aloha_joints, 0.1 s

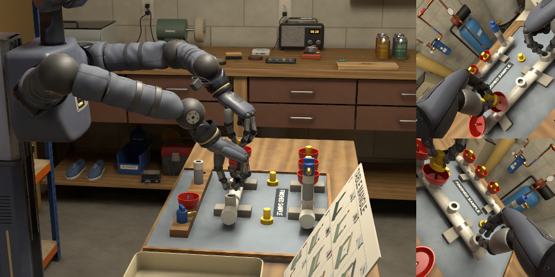R joints -49 122 31 93 111 -31 0, 593 -370 976, 0 0 -100, 94 34 0, 6, tips 15 36 124, 24 57 125, 6 57 125, -10 40 66, -22 39 60. L joints 95 -7 -88 65 64 -71 56, 604 -170 1026, 0 0 -100, -94 34 0, 9, tips 15 -35 124, 24 -58 126, 6 -59 125, -10 -41 57, -22 -42 51. Torso joints 671. Camera 684 -1976 1600, -9 95 -30, 100 9 -1
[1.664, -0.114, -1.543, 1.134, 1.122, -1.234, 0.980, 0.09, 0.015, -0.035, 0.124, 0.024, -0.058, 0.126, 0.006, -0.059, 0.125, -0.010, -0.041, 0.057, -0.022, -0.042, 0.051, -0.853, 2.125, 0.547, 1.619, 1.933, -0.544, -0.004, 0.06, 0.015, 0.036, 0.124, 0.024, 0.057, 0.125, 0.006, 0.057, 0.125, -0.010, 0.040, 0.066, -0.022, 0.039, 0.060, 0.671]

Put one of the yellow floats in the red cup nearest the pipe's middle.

[1.663, -0.116, -1.542, 1.130, 1.124, -1.234, 0.976, 0.00, 0.016, -0.046, 0.121, 0.023, -0.052, 0.123, 0.006, -0.055, 0.123, -0.010, -0.043, 0.056, -0.021, -0.041, 0.051, -0.853, 2.125, 0.547, 1.618, 1.933, -0.544, -0.004, 0.06, 0.015, 0.036, 0.124, 0.024, 0.057, 0.125, 0.006, 0.057, 0.125, -0.010, 0.040, 0.067, -0.021, 0.039, 0.060, 0.671]
